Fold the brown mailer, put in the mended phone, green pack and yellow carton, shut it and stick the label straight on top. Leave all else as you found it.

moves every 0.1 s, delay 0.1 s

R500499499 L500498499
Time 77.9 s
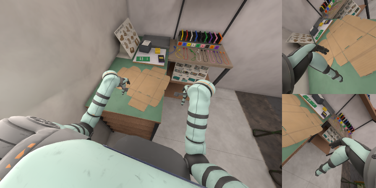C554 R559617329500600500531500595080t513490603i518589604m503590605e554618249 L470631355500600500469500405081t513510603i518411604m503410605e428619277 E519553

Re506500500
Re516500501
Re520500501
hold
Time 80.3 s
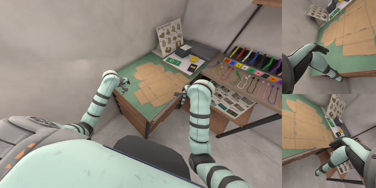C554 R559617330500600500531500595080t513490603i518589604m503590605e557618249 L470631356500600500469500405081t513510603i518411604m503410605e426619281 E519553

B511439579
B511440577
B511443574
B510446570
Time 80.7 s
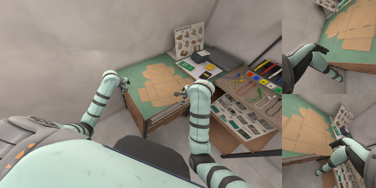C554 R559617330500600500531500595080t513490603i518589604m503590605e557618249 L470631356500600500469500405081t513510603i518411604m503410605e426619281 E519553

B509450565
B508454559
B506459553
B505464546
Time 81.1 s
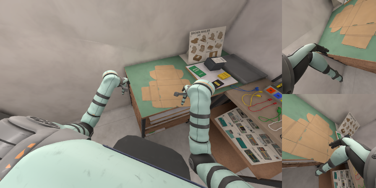C554 R559618330500600500531500595080t513490603i518589604m503590605e557618249 L470631356500600500469500405081t513510603i518411604m503410605e426619280 E519553

B505470539
B504476531
B502482523
B501489515
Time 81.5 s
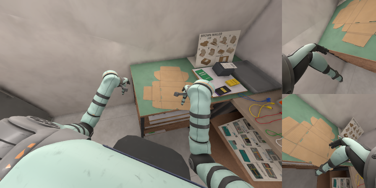C554 R559617330500600500531500595080t513490603i518589604m503590605e558618249 L469631356500600500469500405081t513510603i518411604m503410605e426619279 E519553

B501495507
B501495503
B503489507
B506480513
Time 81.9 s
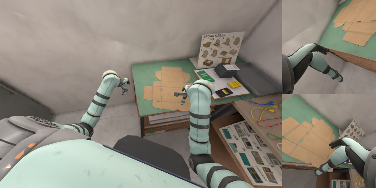C554 R560617329500600500531500595080t513490603i518589604m503590605e560618249 L470631355500600500469500405081t513510603i518411604m503410605e428619278 E519553

B510472519
B512464525
B514456530
B517450534
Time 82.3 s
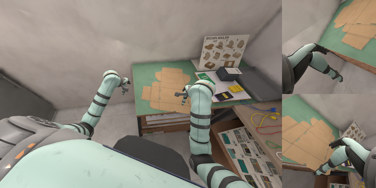C554 R560617329500600500531500595080t513490603i518589604m503590605e559618248 L471631355500600500469500405081t513510603i518411604m503410605e427619279 E519553

B519446537
B520441540
B521438542
B522436544
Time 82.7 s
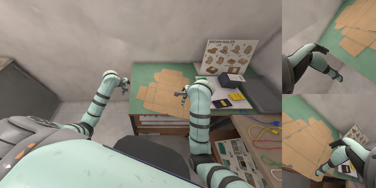C554 R560617330500600500531500595080t513490603i518589604m503590605e561618250 L470631356500600500469500405081t513510603i518411604m503410605e429619278 E519553

B523436544
B522436544
B521437543
B521440541
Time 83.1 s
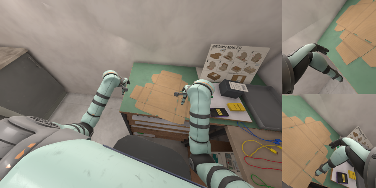C554 R559617330500600500531500595080t513490603i518589604m503590605e556618249 L470631356500600500469500405081t513510603i518411604m503410605e424619279 E519553

B520444538
B517449535
B515456531
B513462526
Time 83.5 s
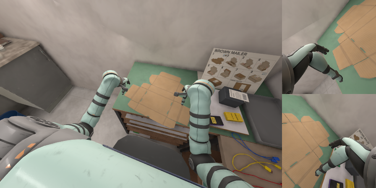C554 R559618329500600500531500595080t513490603i518589604m503590605e556618249 L469631355500600500469500405081t513510603i518411604m503410605e424619279 E519553

B510469521
B507477516
B504486510
hold
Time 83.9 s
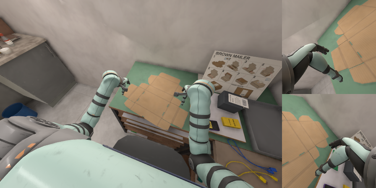C554 R559618329500600500531500595080t513490603i518589604m503590605e557618249 L469631355500600500469500405081t513510603i518411604m503410605e426619278 E519553

hold
hold
hold
hold
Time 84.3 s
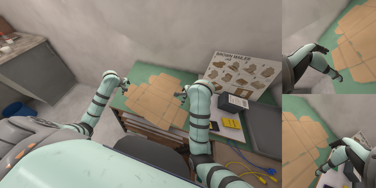C554 R560617329500600500531500595080t513490603i518589604m503590605e560618249 L470631355500600500469500405081t513510603i518411604m503410605e428619277 E519553

hold
hold
hold
hold
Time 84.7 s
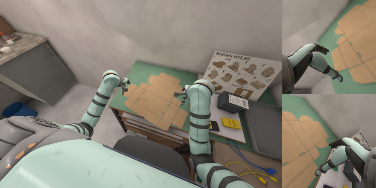C554 R559617329500600500531500595080t513490603i518589604m503590605e559618249 L470631355500600500469500405081t513510603i518411604m503410605e427619277 E519553

hold
R500498499 L500497499
R501497499e495506506 Le502507505
Re492511510 Le504513507
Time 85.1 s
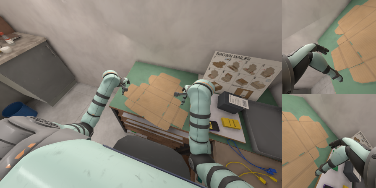C554 R559617329500600500531500595080t513490603i518589604m503590605e560618249 L470631355500600500469500405081t513510603i518411604m503410605e428619278 E519553

R501499499e490514512 Le505517509
Re490511511 Le504514509
R500499499e492509509 L500499499e504512507
Re495506506 Le503507504
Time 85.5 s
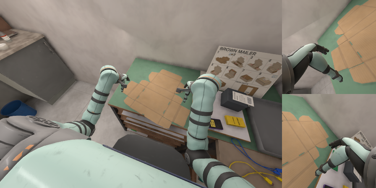C555 R559611328500600500531500595080t513490603i518589604m503590605e555616252 L469624353500600500469500405081t513510603i518411604m503410605e429619279 E519553

L501498498
hold
hold
hold
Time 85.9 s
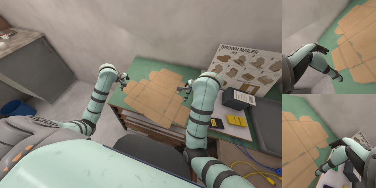C555 R559608327500600500531500595080t513490603i518589604m503590605e553615252 L469622353500600500469500405081t513510603i518411604m503410605e429618279 E519553

hold
E488496
E461487
E430477
E410471
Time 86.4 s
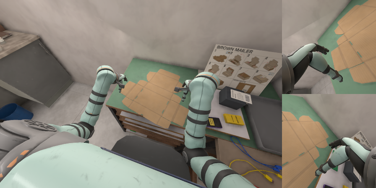C554 R553609330500600500526500597080t513490603i518589604m503590605e552616255 L463622351500600500475500403081t513510603i518411604m503410605e427619275 E516552

E411471
E434478
hold
hold
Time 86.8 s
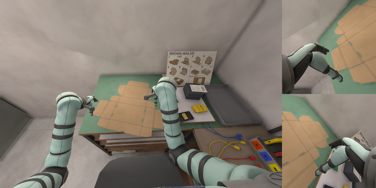C548 R515611340500600500490500599080t513490603i518589604m503590605e540618270 L423624328500600500510500401081t513510603i518411604m503410605e416621245 E495545

hold
hold
hold
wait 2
R499497499501500500500
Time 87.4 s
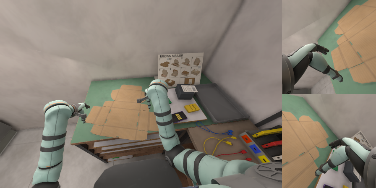C547 R509611341500600500484500599080t513490603i518589604m503590605e538618272 L417625324500600500516500401081t513510603i518411604m503410605e415621240 E492544

R492492500503499501500e504499506
R480484501507497502500e509497512
R468478500511494504500e514494519
R456476495513491505500e519491525
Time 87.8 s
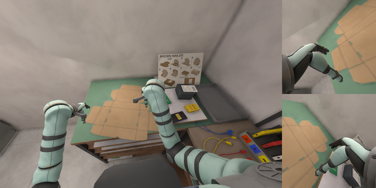C547 R502607341498600507481492598080t513490603i518589604m503590605e539618275 L417625324500600500516500401081t513510603i518411604m503410605e415621240 E492544

R448479487514489506500e523487530
R447489478512487506500e527482534
R451504470509485505500e531477536
R462523465504485503500e534472537
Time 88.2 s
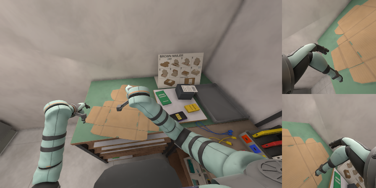C547 R480601335488596525466472590080t513490603i518589604m503590605e548612287 L417625324500600500516500401081t513510603i518411604m503410605e415621240 E492544

R480540465498487500500e536467535
R500553469493490498500e536464532
R520559476490495496500e536462528
R536558485489500494500e533462522
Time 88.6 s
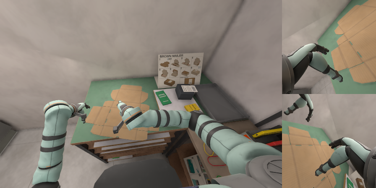C547 R474620321486597520451475584080t513490603i518589604m503590605e562599302 L417625323500600500516500401081t513510603i518411604m503410605e415621240 E492544

R545551491488504493500e529463517
R547542495489506493500e524467512
R541530498491507494500e519474508
R530518500494505496500e512482505
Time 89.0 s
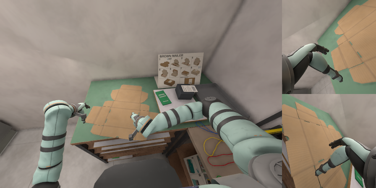C547 R492641317496600506456493589080t513490603i518589604m503590605e575584310 L417625323500600500516500401081t513510603i518411604m503410605e415621240 E492544

R516509500497503498500e506490503
R506502499e501497501
R501498499499500499500e499499501
hold
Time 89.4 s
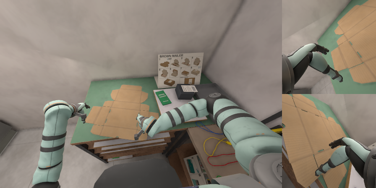C547 R499645317499600502459498591080t513490603i518589604m503590605e578579311 L417625323500600500516500401081t513510603i518411604m503410605e415621240 E492544

hold
R500499499 L501498500500501500500
L508500502499507501500
L520503507498519502500e490493507
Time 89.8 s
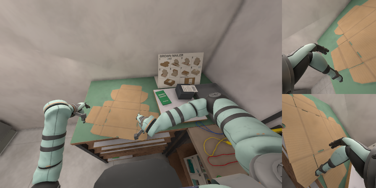C547 R498645317499600501459499591080t513490603i518589604m503590605e578579311 L418625324500600499514499401081t513510603i518411604m503410605e415621240 E492544

L533508511498533502500e482488512
L542513510497544503500e476483516
L544518505496551502500e472478521
L538522499496553500500e469473522
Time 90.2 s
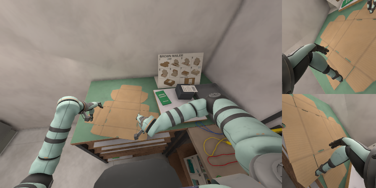C547 R498645318499600501459499591080t513490603i518589604m503590605e578579311 L433630328494600496461494408081t513510603i518411604m503410605e408617245 E492544

L526524494497550498500e468469521
L511523493497543495500e469466520
L496519495499534493500e472465517
L484515498501524493500e475467512
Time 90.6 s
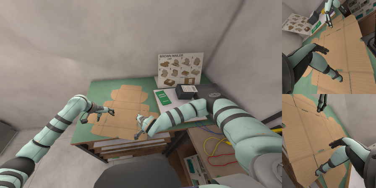C547 R498645317499600501459499591080t513490603i518589604m503590605e578579311 L442641327494600496411493456081t513510603i518411604m503410605e394604254 E492544

L479510502502515494500e480471509
L479506503503508496500e486478506
L485502503502504498500e492486503
L493499501e497493503
